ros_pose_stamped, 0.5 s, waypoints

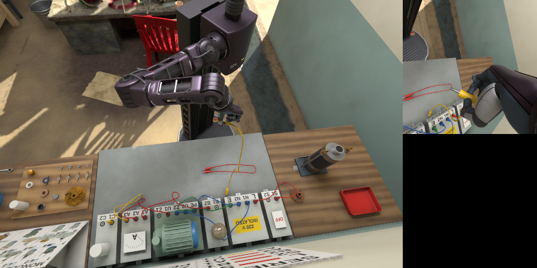R 319 -289 430, 26 -26 -93, 10 97 -24, 1, tips 14 27 90, 16 45 92, 5 37 53, -8 36 47, -18 35 43. Base. Camera 497 -602 1026, -31 33 -89, 68 73 3
pose: {position: {x: 0.3191, y: -0.2891, z: 0.4301}, orientation: {x: 0.031, y: 0.982, z: -0.128, w: 0.137}}
gripper: {position: 0.0012}
thumb: {thumb_x: 0.0142, thumb_y: 0.0273, thumb_z: 0.0904}
index: {index_x: 0.0158, index_y: 0.0448, index_z: 0.0922}
middle: {middle_x: 0.0054, middle_y: 0.0374, middle_z: 0.0530}
ring: {ring_x: -0.0083, ring_y: 0.0356, ring_z: 0.0474}
little: {little_x: -0.0184, little_y: 0.0350, little_z: 0.0431}
base: {forward: 0.0000, left: 0.0000, turn_left: 0.000}

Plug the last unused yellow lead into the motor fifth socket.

pose: {position: {x: 0.3318, y: -0.2940, z: 0.5117}, orientation: {x: 0.064, y: 0.971, z: -0.161, w: 0.162}}
gripper: {position: 0.0000}
thumb: {thumb_x: 0.0172, thumb_y: 0.0493, thumb_z: 0.0754}
index: {index_x: 0.0228, index_y: 0.0188, index_z: 0.0652}
middle: {middle_x: 0.0054, middle_y: 0.0374, middle_z: 0.0529}
ring: {ring_x: -0.0083, ring_y: 0.0366, ring_z: 0.0464}
little: {little_x: -0.0181, little_y: 0.0351, little_z: 0.0432}
base: {forward: 0.0000, left: -0.0001, turn_left: 0.000}
